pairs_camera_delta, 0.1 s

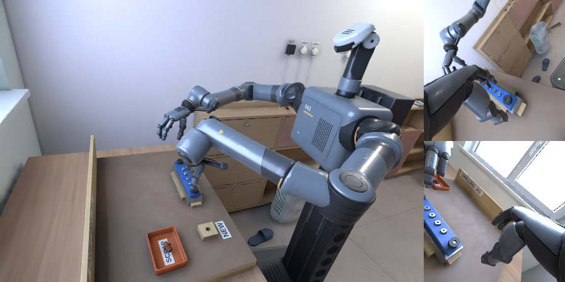R -171 -20 986, -31 92 23, -65 -3 -76, 72, tips 17 2 124, 28 91 125, 6 91 125, -13 40 66. L -55 123 791, -19 81 55, -12 54 -84, 72, tips 17 -2 124, 28 -91 125, 6 -91 124, -13 -40 67. Base. Camera 637, 12 -88 -46

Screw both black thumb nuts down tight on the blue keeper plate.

R: position x=-10 y=-10 z=+6 rotation rx=-0.6 ry=-6.2 rz=-0.2 grip=-1 thumb thumb_x=+1 thumb_y=+0 thumb_z=+0 index index_x=+1 index_y=+0 index_z=+0 middle middle_x=+0 middle_y=+0 middle_z=+0 ring ring_x=+0 ring_y=+0 ring_z=+0 | L: position x=+1 y=+0 z=-13 rotation rx=+4.7 ry=-13.7 rz=-6.2 grip=-1 thumb thumb_x=+0 thumb_y=+0 thumb_z=+0 index index_x=+1 index_y=+0 index_z=+0 middle middle_x=+0 middle_y=+0 middle_z=+0 ring ring_x=+0 ring_y=+0 ring_z=+0 | base forward=+0 left=+0 turn_left=+0.0
